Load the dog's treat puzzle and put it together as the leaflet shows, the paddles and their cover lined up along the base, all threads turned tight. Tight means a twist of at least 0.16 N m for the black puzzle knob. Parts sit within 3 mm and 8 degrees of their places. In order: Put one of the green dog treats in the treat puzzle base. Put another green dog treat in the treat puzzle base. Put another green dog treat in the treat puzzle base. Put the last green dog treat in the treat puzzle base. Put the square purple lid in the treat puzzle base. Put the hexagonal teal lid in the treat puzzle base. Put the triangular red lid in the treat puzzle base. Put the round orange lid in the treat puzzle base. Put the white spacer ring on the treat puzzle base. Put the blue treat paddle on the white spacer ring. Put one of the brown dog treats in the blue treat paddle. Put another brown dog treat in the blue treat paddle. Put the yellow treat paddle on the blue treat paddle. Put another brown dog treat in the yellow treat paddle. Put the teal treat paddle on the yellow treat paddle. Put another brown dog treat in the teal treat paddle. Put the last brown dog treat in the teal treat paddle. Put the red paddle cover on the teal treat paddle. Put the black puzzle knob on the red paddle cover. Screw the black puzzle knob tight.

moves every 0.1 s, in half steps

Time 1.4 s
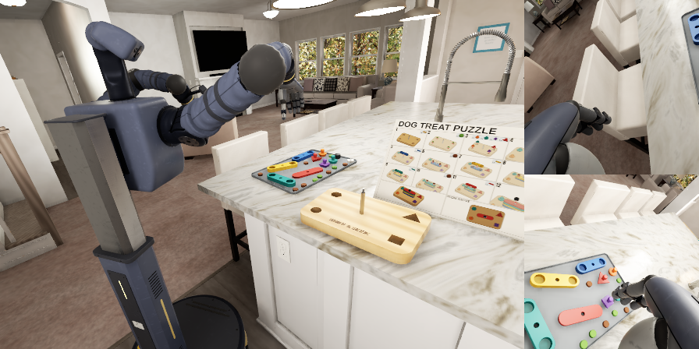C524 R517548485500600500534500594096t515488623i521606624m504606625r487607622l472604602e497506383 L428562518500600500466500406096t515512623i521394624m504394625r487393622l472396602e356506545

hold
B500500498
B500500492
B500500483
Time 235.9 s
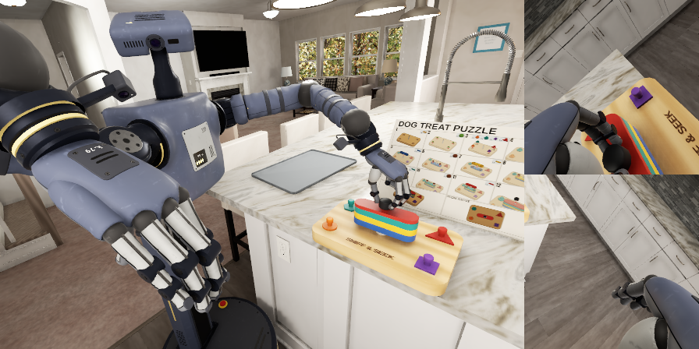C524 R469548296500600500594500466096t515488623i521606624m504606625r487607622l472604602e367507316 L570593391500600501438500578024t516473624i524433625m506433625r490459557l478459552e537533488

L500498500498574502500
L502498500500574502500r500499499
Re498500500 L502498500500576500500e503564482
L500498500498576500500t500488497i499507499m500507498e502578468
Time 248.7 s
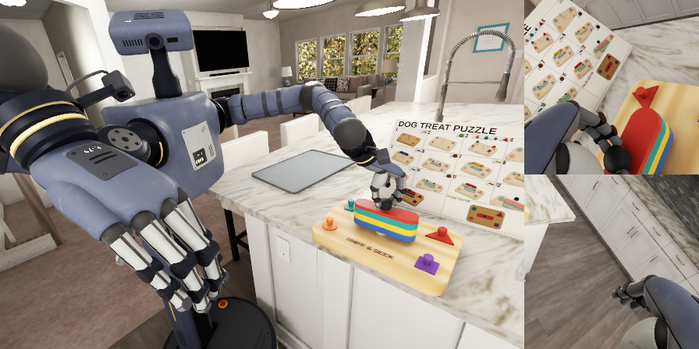C524 R469548296500600500594500466096t515488623i521606624m504606625r487607622l472604602e367507316 L570593391500600501401500489025t516473624i524434625m507433625r491460560l479461554e538532468

L500500502498604502500m499507497
L500500502498602502500r499499498l500499498e498506584
L500500502498596500500
L500500502498590500500
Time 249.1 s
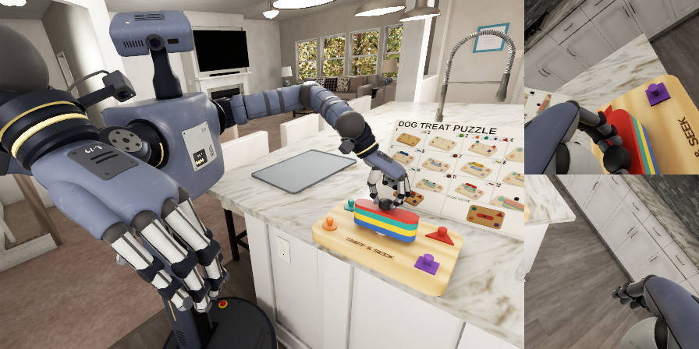C524 R469548296500600500594500466096t515488623i521606624m504606625r487607622l472604602e367507316 L570593391500600501420500560024t516473624i524433625m506433625r490460557l479460552e538533485

L502498502498584500500
L502498502498578500500r500498499l500499499
L502500502498574500500
L502498500500576500500
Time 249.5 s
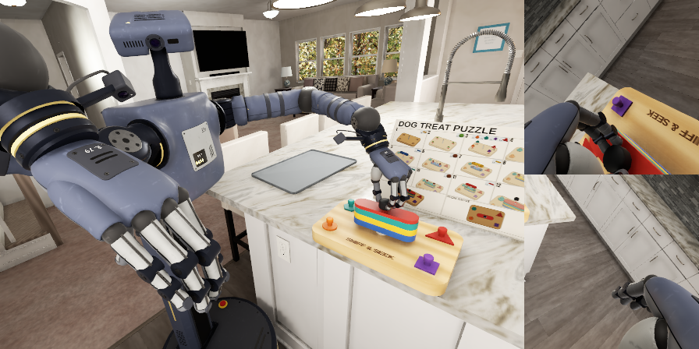C524 R469548296500600500594500466096t515488623i521606624m504606625r487607622l472604602e367507316 L570593391500600500467500594024t515473624i524433625m506433625r490458556l478459551e538539489

L502498500500578500500e502556474
L502498500498576502500t500491498i499505499m500504499e501564460
L500500500498570502500t500498500i500501500m500501500
L500500500500556500500t500501500i500499500m500499500
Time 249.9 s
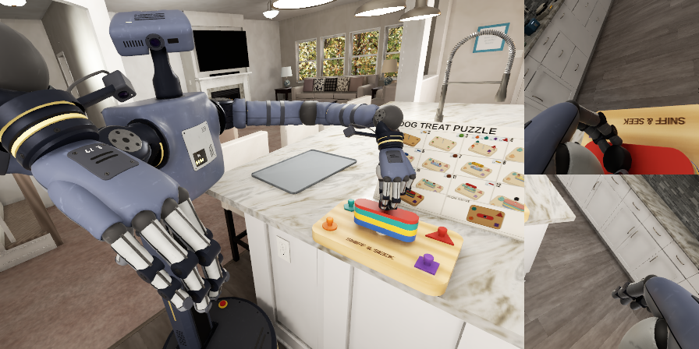C524 R469548296500600500594500466096t515488623i521606624m504606625r487607622l472604602e367507316 L570593391500600500522500598026t516473624i524433626m506432625r490458556l478459551e538549481

L500500500500530500500t500502500i500497500m500497500
Lt499503500i500496500m500496500
Lt499503500i500496500m500496500
Lm500499500
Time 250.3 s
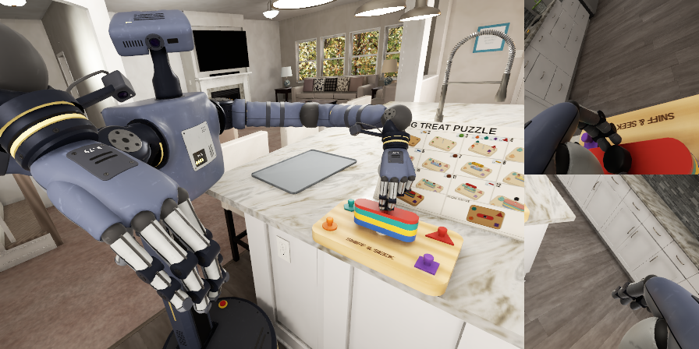C524 R469548296500600500594500466096t515488623i521606624m504606625r487607622l472604602e367507316 L570593391500600500535500594033t515477625i524429626m506428625r490458556l478459551e538550477

Lt500502500m500499500r500502503l501502502
L500498498500486500500r500502506l500502505
L500498500500460500500r500501505l500501504
L500500502500438500500m501500500r500500503l500500503
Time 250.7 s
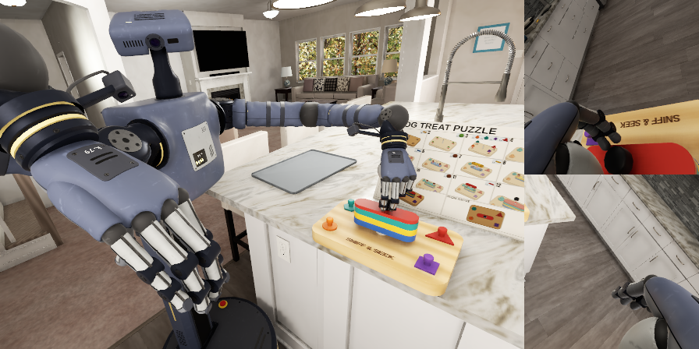C524 R469548295500600500594500466096t515488623i521606624m504606625r487607622l472604602e367507316 L571593391500600500522500598035t515478625i524428626m506428625r490460561l478461555e538550481

L498500504500426500500r500500502l500499503
L498500502500422500500r500500502e497464542
L498500498500420500500r500500502l500500502e498468524
L498498498500420500500r500500502l500500501
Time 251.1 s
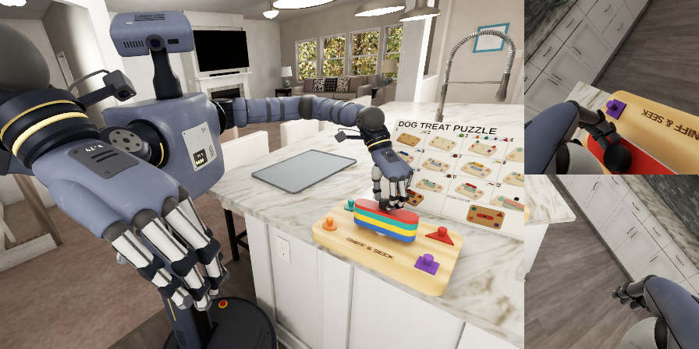C524 R469548296500600500594500466096t515488623i521606624m504606625r487607622l472604602e367507316 L570593391500600501465499594035t515478625i524428626m507428625r490460563l478460558e538544489

L500500498498416500500r500500502l501500501
L502500500498412500500r500500502l501500501
L500500500500408500500
L500498498500402500500r500500501l500501501
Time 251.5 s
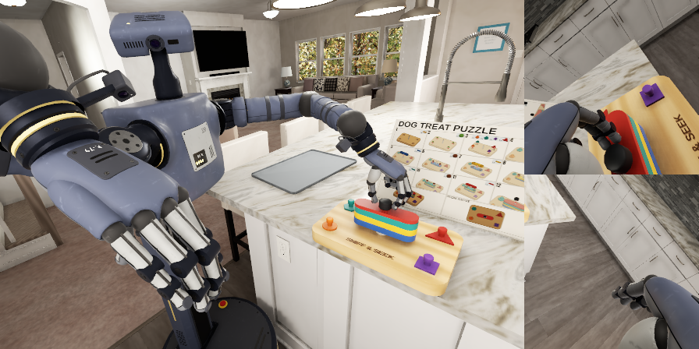C524 R469548296500600500594500466096t515488623i521606624m504606625r487607622l472604602e367507316 L570593391500600500416500554035t515478625i524428626m507428625r490460565l479460559e538541485

L500500498500400500500
L500500498502398500500
L500502498502398502500e494500403
L500502500502398502500
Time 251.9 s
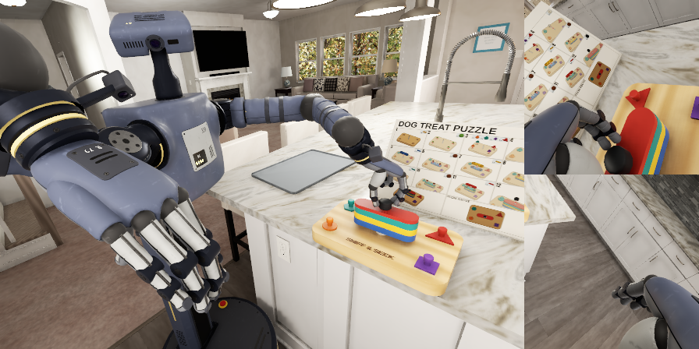C524 R469548296500600500594500466096t515488623i521606624m504606625r487607622l472604602e367507316 L571593391500600499402500482035t515478625i524428626m507428625r490460566l478461560e538542467

L498500502502398500500t500494500i500506500m500505500e483496401
Re500496502 L496502500502398502500e475472400
L498500500502404502500i500506500m500505500e470466404
L500498500502418500500t500500499i500506500m500505500e469482422
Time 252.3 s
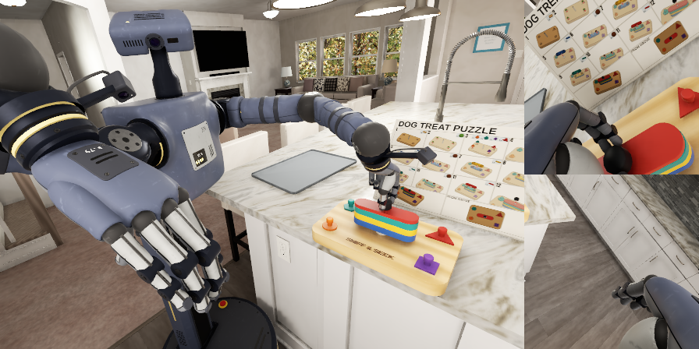C524 R469548296500600500594500466096t515488623i521606624m504606625r487607622l472604602e367506316 L570593391500600499440500420028t514475625i524433626m507432625r490460566l478461560e533538447

Re500506500 L500498500502452500500t501495499i499503499m500502499
L498500502500506502500t502481495i498509497m499508497r500500498l501500498e500484500
L498500502500554502500t504467489i497514495m499514494r500500497e515466545
L498500502500586500500t504462484i497519493m499518492l501500497
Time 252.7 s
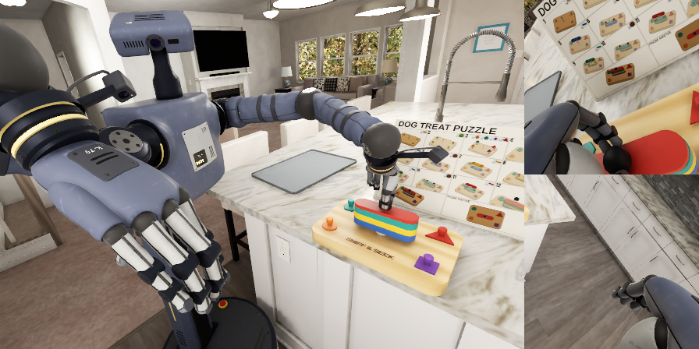C524 R469548295500600500594500466096t515488623i521606624m504606625r487607622l472604602e367507316 L571593390500600500442500419024t515473624i523434625m506433625r490460564l479461558e532534446

L498500504500604500500r500500497l501500497
L500498504500610500500i498520493r500500497
L500498504500612500500t502465485l500500498
L500498504500612500500t502467486i498518494m499516493r500500497l500500498
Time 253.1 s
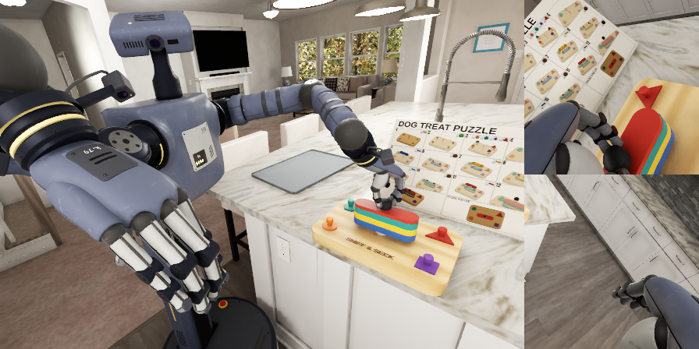C524 R469548295500600500594500466096t515488623i521606624m504606625r487607622l472604602e367507316 L570593390500600500401500485023t516472624i524435625m506433625r490460561l479461555e537530466

L500498502500610500500t501469488i497517495m499515494l500500498e505504599
L500500502500608500500t501471489i497516495m500514494r500499497l500499498
L500498502498604500500t500473490i498515495m500513495l500499498e497510576
L502498502498592500500t500474491
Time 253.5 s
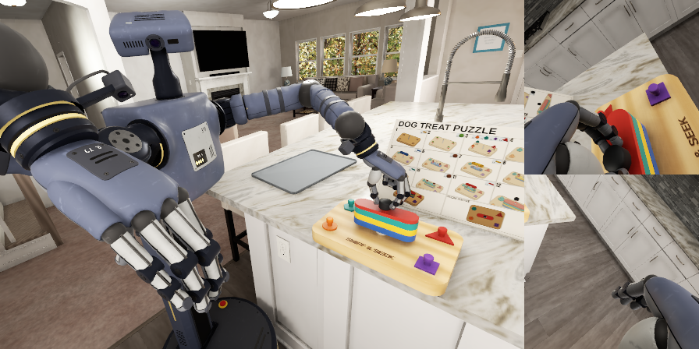C524 R469548296500600500594500466096t515488623i521606624m504606625r487607622l472604602e367507316 L570593391500600501420499560023t515472624i524434626m506433625r491460558l479460553e538532484

L502498502498582500500t500475491i498514495r499499499l500499499
L502498502498576500500t500476492i497513496m500513495r499499499l500499499
L502498502498576500500
L502498500498576500500t498474491i498515496r500499499l500499499
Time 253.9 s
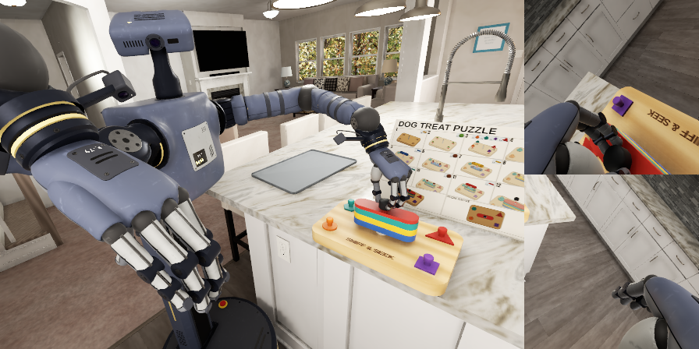C524 R469548296500600500594500466096t515488623i521606624m504606625r487607622l472604602e367507316 L570593391500600500467500594023t518472624i523433626m505434625r490459557l478459551e538537489

L500498500500574500500e504552476
L498498502500570500500t494474490i499516495r500498499
L498498500500566500500t492474491
L498498500500556500500t491476491
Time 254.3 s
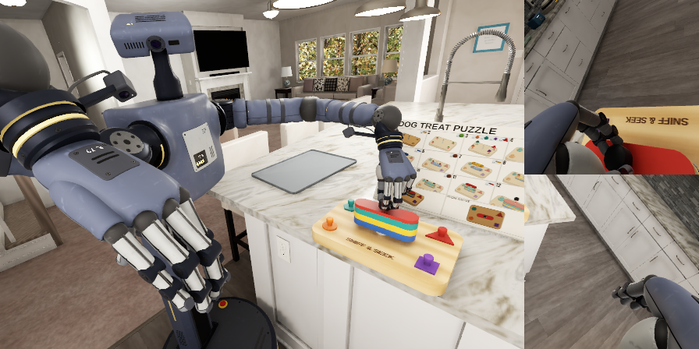C524 R469548295500600500594500466096t515488623i521606624m504606625r487607622l472604602e367507316 L571593391500600500517500599022t523471624i525434626m505435625r490457556l478458551e538546482

L498498502500540500500t488475491m501510496
L496498502500520500500t485476491
L496498502500508500500t483477491i497515495
hold
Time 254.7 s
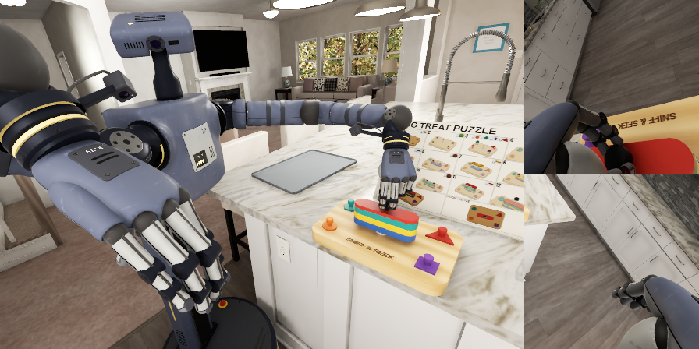C524 R469548295500600500594500466096t515488623i521606624m504606625r487607622l472604602e367507316 L571593391500600500533500594020t525471624i525434626m504436624r490457556l478458551e538548478

hold
Li498512496
hold
L504498500
hold
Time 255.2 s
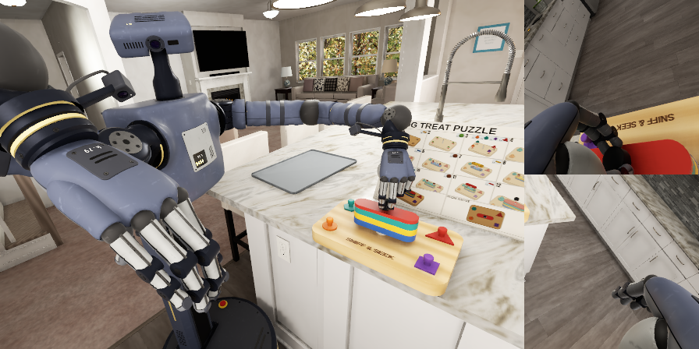C524 R468548296500600500594500466096t515488623i521606624m504606625r487607622l472604602e367507316 L570593391500600500534500594021t522471624i523435625m505434625r490457556l478458551e538548478

hold
L504498500500494500500t495486496i499508498m501507497
L504498500500488500500t498498500i500501500m500501500
L504498500500486498500t500501500i500499500m500499500
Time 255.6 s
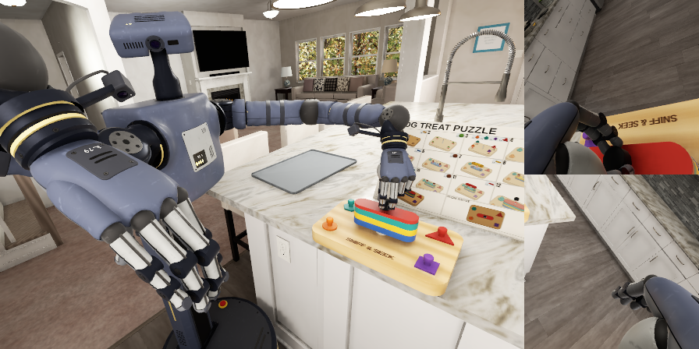C524 R468548296500600500594500466096t515488623i521606624m504606625r487607622l472604602e367507316 L570593391500600500528500596023t523472625i524435626m505434625r490457556l478458551e538548479

L504498500500482498500t499502500i500497500m500498500
L504498502500464500500t499503500i499496500m500497500
L502500502500446500500t498506500i499495500m500494500r500501501l500501501e497474542
L500500502500434500500t495506500i500495500r500501502
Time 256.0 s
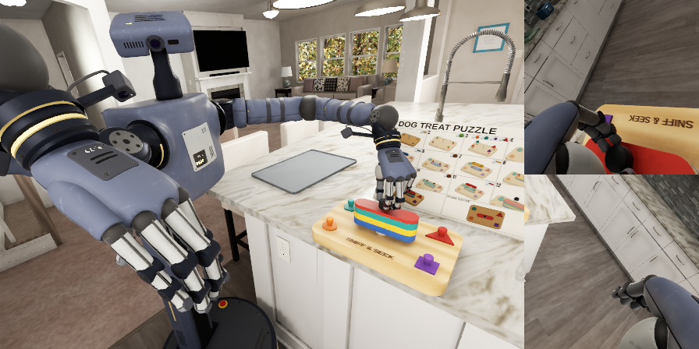C524 R469548296500600500594500466096t515488623i521606624m504606625r487607622l472604602e367507316 L571593391500600501497499600032t522477625i523429626m505429625r490457556l478459551e538545485

L498500500500428500500t494504500m501497500r500502506l501502505
L498500500498424500500t495501500i500499500r500501504l501501504
L498498498498424500500t496500500r500503504l501501506e497472508
L500500500500424500500r500501505
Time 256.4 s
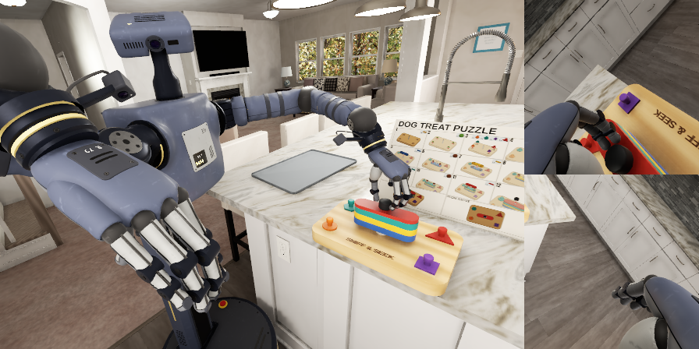C524 R468548296500600500594500466096t515488623i521606624m504606625r487607622l472604602e367507316 L570593391500600500445500583037t516479625i523427626m506427625r490460562l479460557e538538489

L500500498500420500500l500501504
L500498498500412500500l500500502
L498500498500402500500
L500500498500396500500r500500501
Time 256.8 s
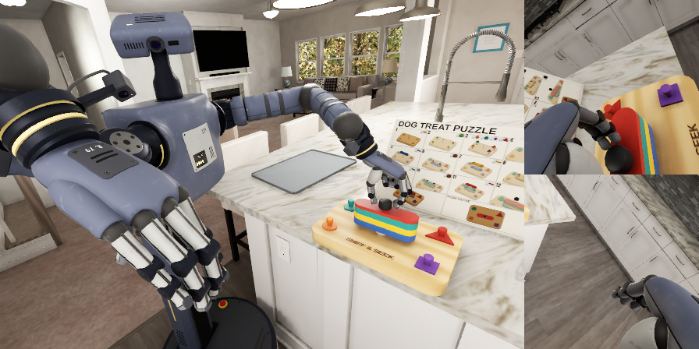C524 R469548296500600500594500466096t515488623i521606624m504606625r487607622l472604602e367508316 L570593391500600499405500530037t515479625i523428626m506427625r490460565l478461559e538535481

L502500498500392500500e498494404
L500500500502388500500
L500500500502388500500
L498502500502390502500
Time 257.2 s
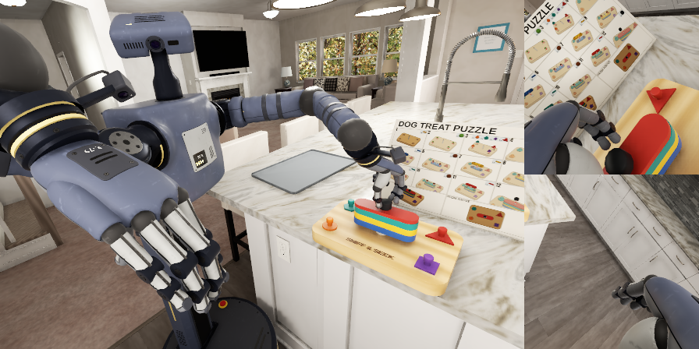C524 R469548296500600500594500466096t515488623i521606624m504606625r487607622l472604602e367507316 L571593391501600499413500450037t515479625i523428626m506427625r490460566l478461560e537536461

L496504500502390502500t500495500i500505500m500504500e471508396
L496502500502394502500t500494500m500510500e465498397
L498498500500398502500i500506500m500505500
Re500496502 L498502502500412502500t500499500i500506500m500505500e458512413
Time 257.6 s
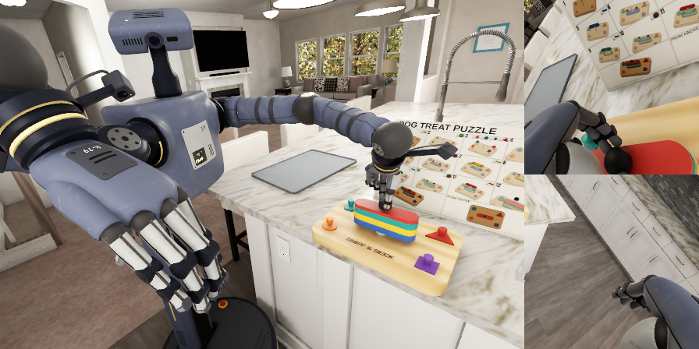C524 R468548295500600500594500466096t515488623i521606624m504606625r487607622l472604602e367506316 L571593391500600500473500404028t515476625i523433626m506433626r490460566l478461560e530538440

L498504502502430502500t501495499i500502500m500503499e451502419
L500498500500478500500t502480494i499508497m500509496r500499498l500500498
L500496498498528498500t504471490i499511496m500512495r500500497l501500497
L500498502500536500500t504472490i498514495m499514494
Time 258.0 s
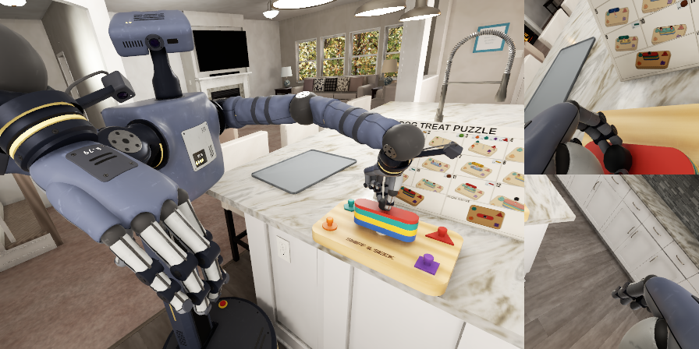C524 R469548295500600500594500466096t515488623i521606624m504606625r487607622l472604602e367506316 L570594390500600500480500402024t517473624i524433625m506434625r490460564l479461557e526536434

L502496504500520500500t503470488i498517494m499516493r500500497l501499497
L504496502500518500500t501467487i497518494m499516493r500500497
L504496500500530500500t500465485i498519494l500500498
L504496502500538500500r500500497l500500498
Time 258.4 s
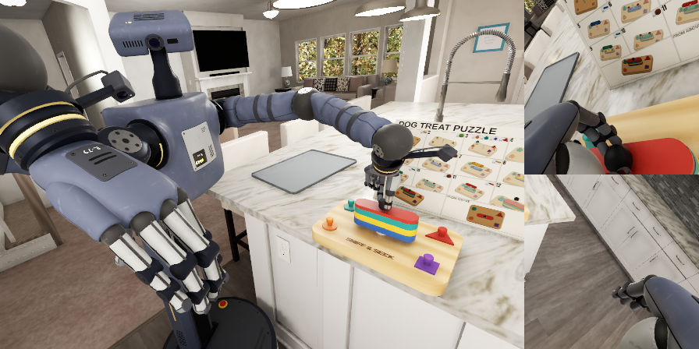C524 R468548295500600500594500466096t515488623i521606624m504606625r487607622l472604602e367506316 L570594391500600500463500407022t520472624i524433625m504436625r490460561l479460555e529534438

L504496502500540498500t498467486l500500498
L504496502500528498500t496469488i497517494m501514494r500499497l500499498e508480525
L504496500498514500500t493472489i497516494m502512494l500499498
Lt491473490i498515495m502510495r500499498
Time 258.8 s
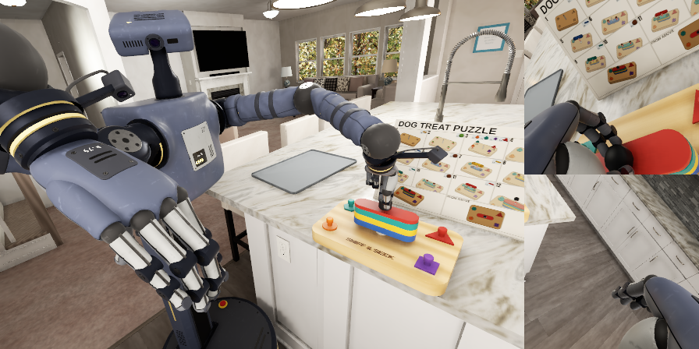C524 R468548296500600500594500466096t515488623i521606624m504606625r487607622l472604602e367506316 L570594391500600500449500414022t522472624i523433625m505437625r490459558l478459552e531531443

Lt490475491i499515495m502509496l500499498
Lt489476491i499514496m501509496r499499499
L504496500500516498500t488476491
L504496500500534498500t487477491i498513496m501508496r499499499
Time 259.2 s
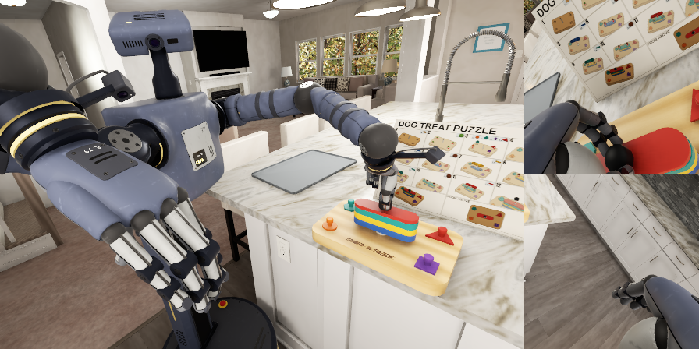C524 R468548295500600500594500466096t515488623i521606624m504606625r487607622l472604602e367506316 L570594391500600500444500417022t523472624i524433625m505437625r490458557l478458551e531530444

L506496500500552500500
L504496498500566500500t485475490i498515495m501509496r500499499
L500498500500572500500t485472489m501512495e514474559
L496496504500572500500t485471488m501514494
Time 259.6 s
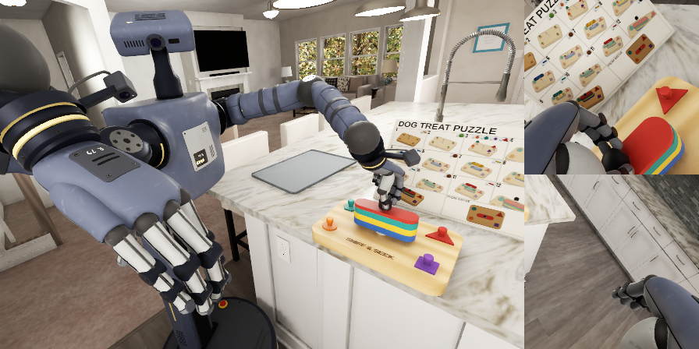C524 R469548295500600500594500466096t515488623i521606624m504606625r487607622l472604602e367506316 L571594390500600500413500451018t523470623i523438624m506435625r490457556l478458551e534526454

L494496506500564500500m500515494r500499500
L493496508500550500500t483473488i499509497
L495496510500530500500t484477489i499506498m500516493
L497496510500514500500t485479491i500504499
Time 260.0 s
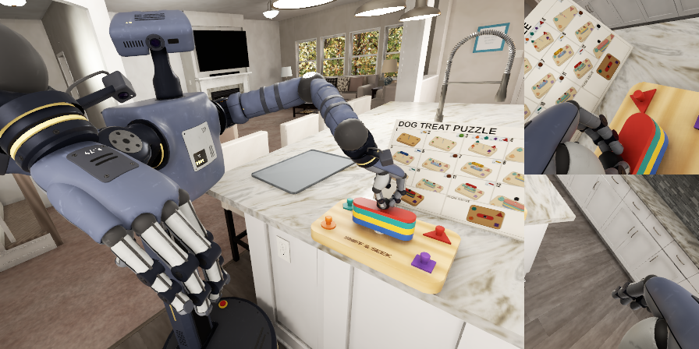C524 R469548295500600500594500466096t515488623i521606624m504606625r487607622l472604602e367506316 L571594389500600500402500479011t518466623i522445622m506434625r490457556l478458551e536525462

Lt487482492i500500501
Lt491487494i499500500m499513494
Lt495488496i499502500m498512496
Lt498491498i500502500m498510498
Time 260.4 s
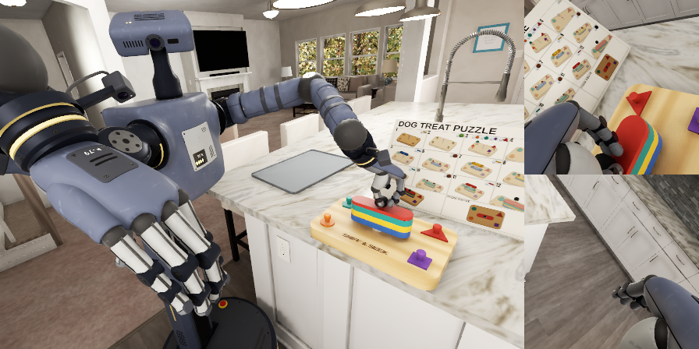C524 R469548295500600500594500466096t515488623i521606624m504606625r487607622l472604602e367506316 L570594390500600500402500480008t511465622i522446622m507437624r490457556l478458551e536525463

L501494510500514500500t499492498i501500501
L499494510500532500500t500494498i501498501m499507498e502488530
L499496508500556500500t500497499i501496501m499505498
L501496508500578500500t499499500i501495502m499503499
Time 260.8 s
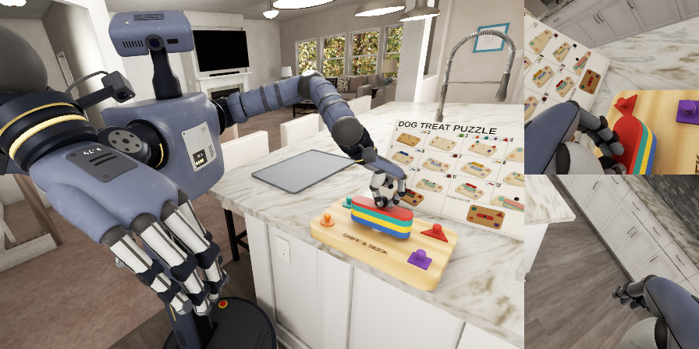C524 R469548295500600500594500466096t515488623i521606624m504606625r487607622l472604602e367506316 L570594390500600500401500511010t515466623i523443624m507439625r490457556l478458551e536523469

L501496508500590500500t501497499i500497501m499503499l500500501
L503496508500592500500t499498500i500498501m500502500r500501501l501501502e501510574
L505498508500588500500t497499500i500498500m500499500r500501503l501501503e498508560
L506498506498584500500t495504501i501496501m500497501r500503509l501502508e497506544
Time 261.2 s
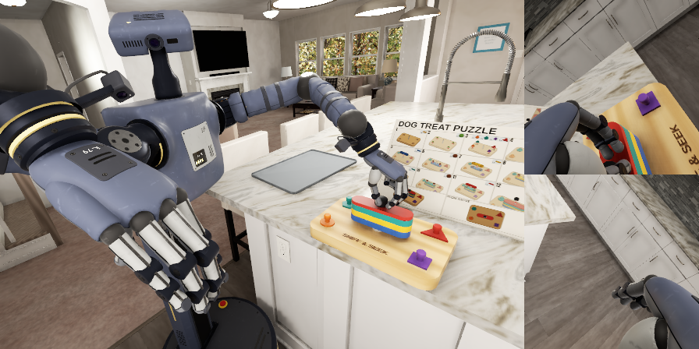C524 R468548295500600500594500466096t515488623i521606624m504606625r487607622l472604602e367506316 L569593390499600501428499570010t522465624i523440625m506440624r490458558l479459553e537525483

L508498507498572500500t492505501
L511498509498556498500t490506501
L511500509498538498500t488506501r500500502
Lt486507501r500500501
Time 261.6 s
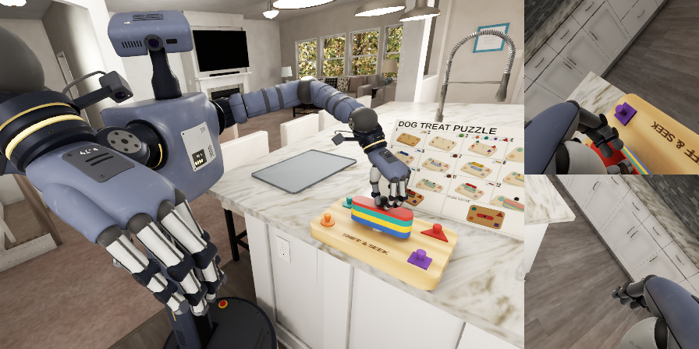C524 R468548295500600500594500466096t515488623i521606624m504606625r487607622l472604602e367506316 L569593389500600500458500591013t523466624i524437625m506438625r490460565l479460559e537529487

L513502513500506500500t484507501
Lt482507500
L513502513t481508500l500501500
Lt483506499
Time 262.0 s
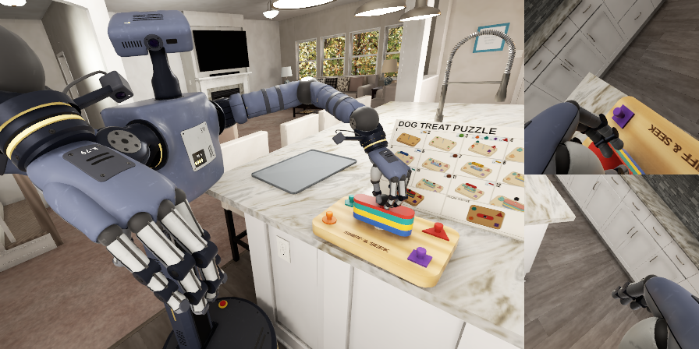C524 R468548295500600500594500466096t515488623i521606624m504606625r487607622l472604602e367506316 L569593390500600500459500591016t516469624i524437625m506438625r490460566l479461559e537530487

Lt485505499
Lt487505499
Lt489504499
Lt491503499
Lt492506499i500497500m500497500
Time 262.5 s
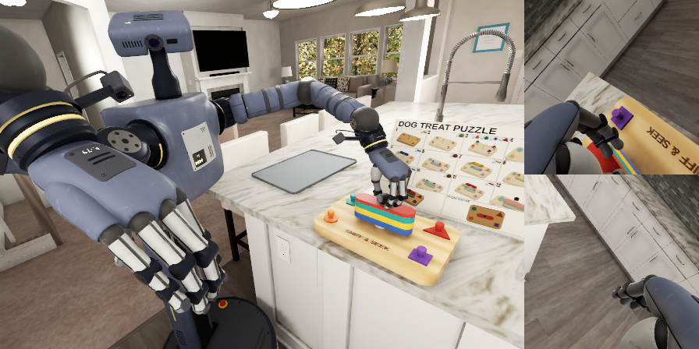C524 R468548295500600500594500466096t515488623i521606624m504606625r487607622l472604602e367506316 L569593390500600500459500591018t512471624i524437625m506438625r490460566l478461559e537530488

L508500507500494498500t492514499i500490500m500490500
L508500507500488498500t493515499
L508500507500486500500t494516499
L507500509500484500500t495514500e498484498
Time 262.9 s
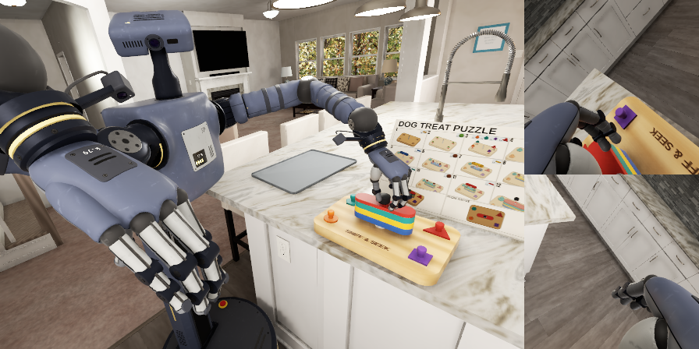C524 R468548295500600500594500466096t515488623i521606624m504606625r487607622l472604602e367506316 L570593390500600499452500588033t511477623i524428625m506428625r490460566l478461559e537529487

L508502531502476500500t496513500
L512500553500466498500t498507500
L509500543500446500500t503498501e495490520
L503500518500428500500t506492501
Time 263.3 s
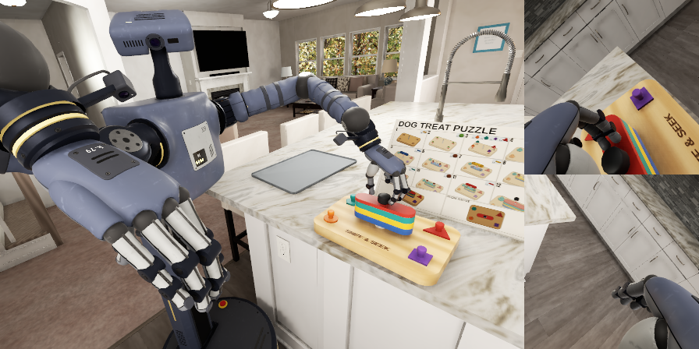C524 R469548296500600500594500466096t515488623i521606624m504606625r487607622l472604602e367506316 L572593398500600500430500571046t508489624i524427625m506428625r490460566l478461559e536525492

L500498498502416500500t506491501
L498498494502408500500t504493500
L500500494502402498500e503490418
L500500498502402498500t501498500
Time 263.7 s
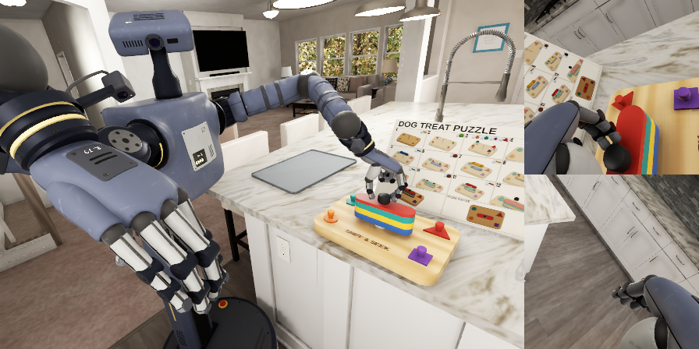C524 R469548295500600500594500466096t515488623i521606624m504606625r487607622l472604602e367506316 L572593398500600500401500512037t514480624i524427625m506428625r490460566l478461559e537523479

L500500500502402500500e496500408
L498500498500402500500
L498500498502402500500
L498500498502402500500e486524411
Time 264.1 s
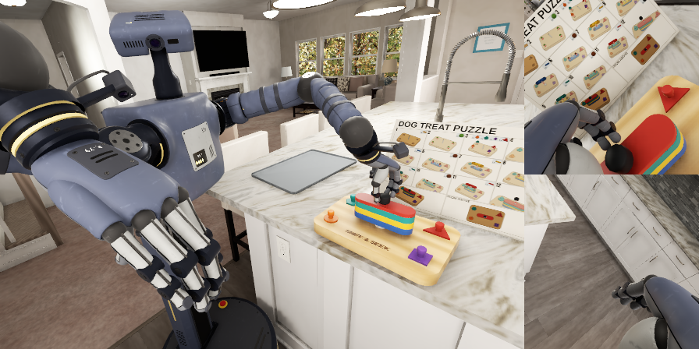C524 R469548296500600500594500466096t515488623i521606624m504606625r487607622l472604602e367506316 L572593398500600499418500442036t515479624i524427625m506428625r490460566l478461559e535525461

L498502498502402500500t500495500i500505500m500505500
L498500498500402500500
L498500498500412502500t500495500i500506500m500505500
L498500500500426502500t500495500i500501500m500505500
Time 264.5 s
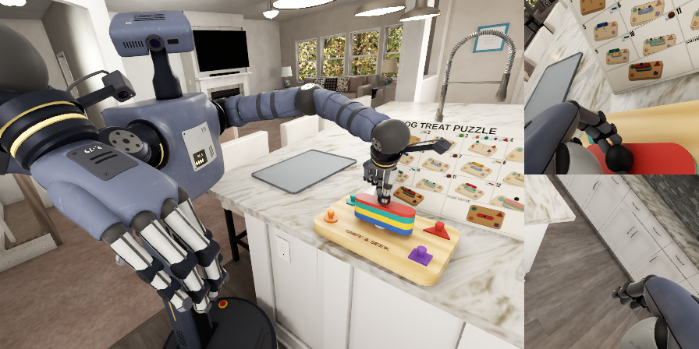C524 R469548296500600500594500466096t515488623i521606624m504606625r487607622l472604602e367506316 L572593398500600500476500403028t515474625i524431626m506432625r490460566l478461559e531533444

Lm501500500
L498502500500516500500t502493498i499505499m500503499
L500500500500560500500t503480494i498513497m500509496r500499498l501499498e517470543
L502500502500582500500t503475490i498517495m499513494r500500497
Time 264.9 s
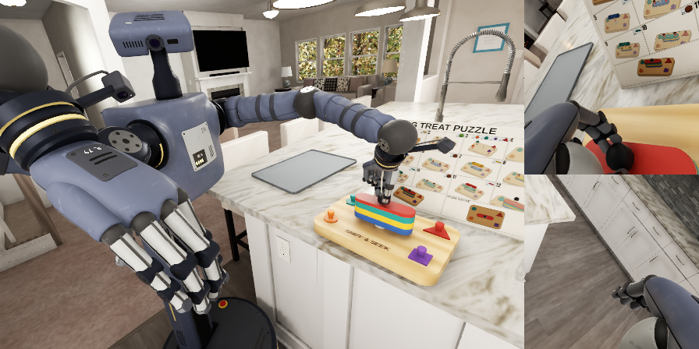C524 R468548295500600500594500466096t515488623i521606624m504606625r487607622l472604602e367506316 L572593398500600500473500404024t516472624i524430626m506433625r490460565l479461559e531533444

L502500502500590500500t501476491i498517495m500512495l501499497
L504500500500594500500t498472489i498519494r500500497
L506498496498596500500t494470488i498522493m500510496r500500497l500500498
L506498494498596500500t490467485i497524492m500510495l500500498
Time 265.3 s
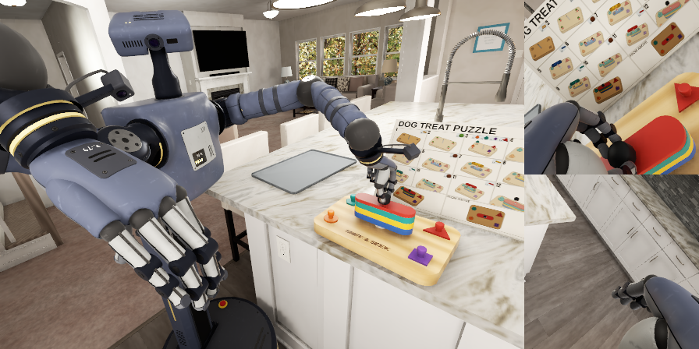C524 R468548296500600500594500466096t515488623i521606624m504606625r487607622l472604602e367506316 L571593399499600501419500441019t528469623i523430626m505440623r490460562l479460556e536527460

L505498492498584498500t486468486m501507497r500500497l500500498
L503498490498564498500t481471487m501504498l500499498
L503496488498552500500t476474488i500520494m502500499r500499497l500499498
L503496488500546500500t476476490i501519495m501497501l500499498e500492536
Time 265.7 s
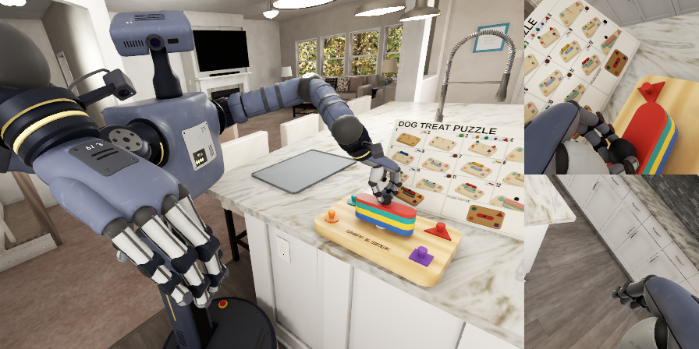C524 R468547296500600500594500466096t515488623i521606624m504606625r487607622l472604602e367506316 L572594399500600500401500486015t531467622i521428626m505445622r490460559l478459553e537526473

L503496488500536500500t477479491i502519495m502495501r500499498l500499498e498490526
L501498486498520500500t491485494i500521494r500499498
L495498490t509496500i498516496m500506498l500499499
Lt509502503i498510497m499507498r500499499
